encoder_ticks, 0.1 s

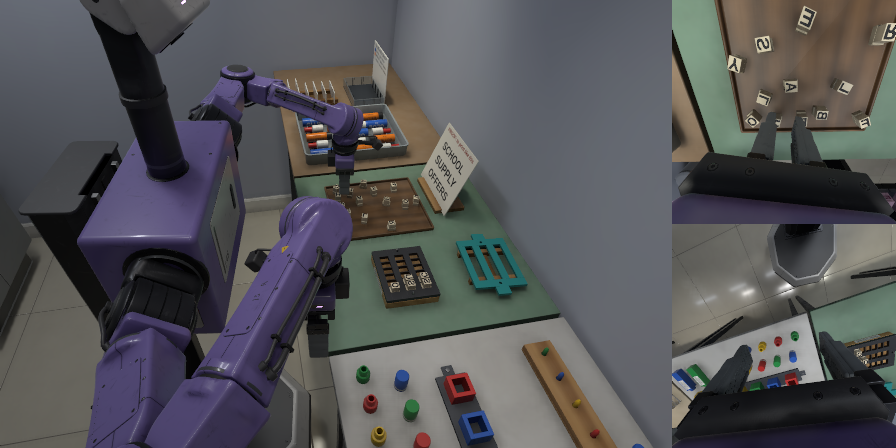R joints 146 67 63 142 86 111 -146, 298 -198 236, 0 0 -100, 0 100 0, 94. L joints 137 96 37 129 -64 -105 -114, 370 365 67, 1 -1 -100, -4 -100 1, 24. Torso joints 753. Base. Camera 307 -588 819, 3 73 -69, 100 -3 1
3707,2814,2766,3658,3030,3308,382,94,3605,3136,2466,3517,1317,854,754,24,753,0,0,2048

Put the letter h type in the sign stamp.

3707,2813,2766,3658,3030,3308,382,94,3599,3177,2455,3513,1290,840,690,24,753,0,0,2048
